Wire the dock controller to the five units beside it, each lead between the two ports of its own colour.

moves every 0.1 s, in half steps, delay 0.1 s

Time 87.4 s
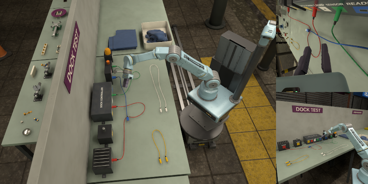C551 R460803507476560423446557561027e549751534

R501508421511458531500
R503506421506458532500
R504506423502458532500
R503510428501458531500
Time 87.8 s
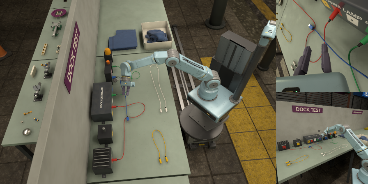C551 R460805489487561422417537542027e546755529

R503510431496458531500
R504514433494458530500
R504516445493460529500
R505518453490464525500
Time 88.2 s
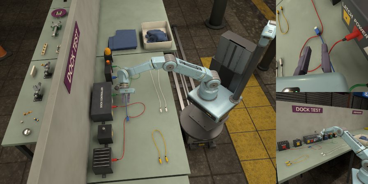C551 R461808475499557418402516512027e541762525

R504518466492470520500
R504516476493476514500
R503512483494484509500
R502508492496490505500
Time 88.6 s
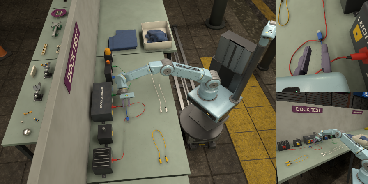C551 R462811468510553416401502490027e537771523

hold
hold
R502500499
hold
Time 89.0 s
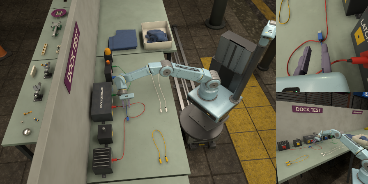C551 R462812467511552416401501487027e536774523

R500500500
R500504493503500501496
R502512482506498501500
R505522468511496502500
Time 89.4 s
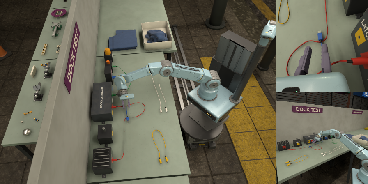C551 R462813466511553416401501487023e536773523

R504532459514494503500
R505534453514494503500
R505536456513496501500
R507532464508498502500
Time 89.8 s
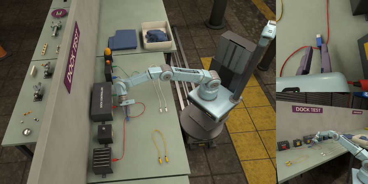C551 R463819457514561422401500483023e535777515

R507530474
R506522487
R504516492
R505508497
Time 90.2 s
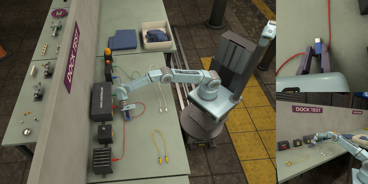C551 R464825452514563424402500483023e535779511

hold
hold
R500500500500500500477
hold
hold
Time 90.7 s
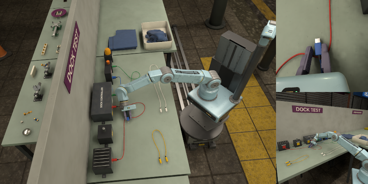C551 R465826452514563424402500482023e535778511

hold
hold
hold
hold
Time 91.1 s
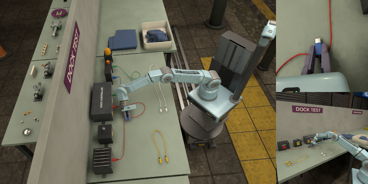C551 R465826452514563424402500482015e535778511

hold
R497478502500508500500
R496454505502520499500
R495434518502532499500
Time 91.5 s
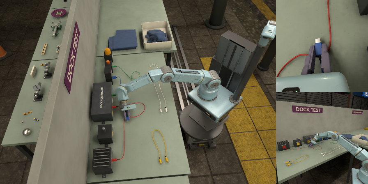C551 R465823452510563423401500487015e536777511

R492432532500542500500
R489440553500548500500
R488456570503552501500
R487478583503554501500
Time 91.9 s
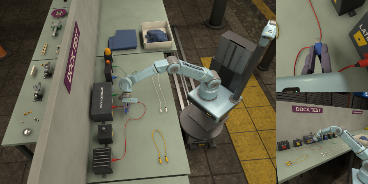C551 R463809461486563424402500519015e545758515

R488488591500556500500
R488496594500554500500
R488500594502554499500
R490500595502554499500
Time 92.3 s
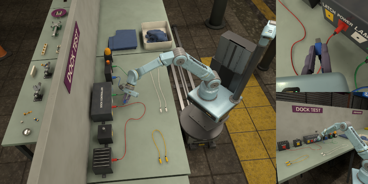C551 R460807481456563436418500557015e556744520

R490502595501554502500
R490504598501554502500
R490506598502556499500
R487512590502554499500
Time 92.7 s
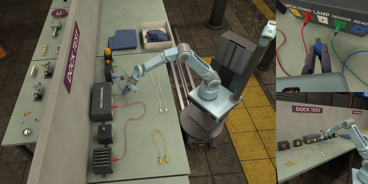C551 R459807499436563456443500582015e563738522

R482516579502552499500
R468528557500548500500
R456536531501540502500
R452532510503526501500
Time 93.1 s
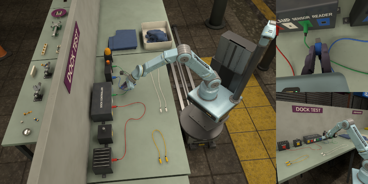C551 R453812517424564486483500598015e563738520

R456518498500514500500
R468508492500506500500
R482504495
hold
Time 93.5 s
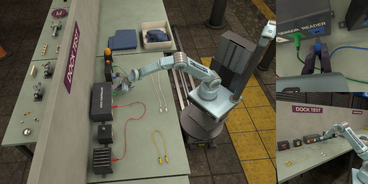C551 R445816518423564495493500600015e556746511

hold
R500500500
hold
R498500501
R493500500501498504500
R489500498500498507500
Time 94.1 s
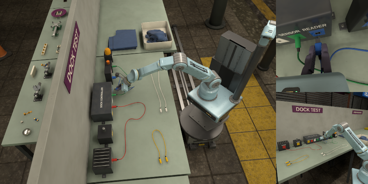C551 R445816517423563494492500600015e556747510

R488500500498500508500
R490498499
R491498501
R491500497
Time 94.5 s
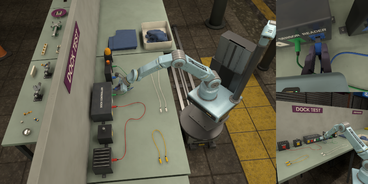C551 R442815518420560494492500600015e555747517

R490502499
R488500500
R486500500
R480500499
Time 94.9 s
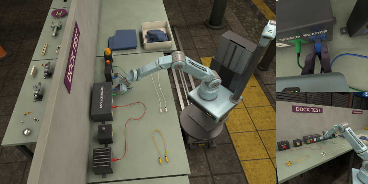C551 R441815517421561493491500600015e554748514

R476500499
R473500499
R467500498
R465500497
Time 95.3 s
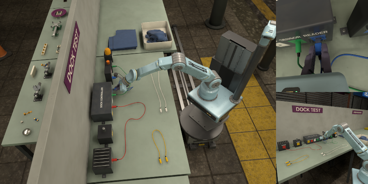C551 R441815517422562493491500600015e553749512

R465502497
R465506497
R463506495
R466508496
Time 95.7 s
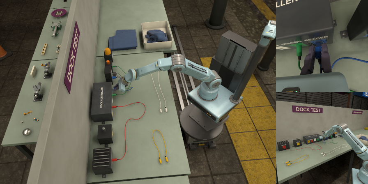C551 R438814518421561493491500600016e552751511

hold
R483508497
R489508498
R493508497
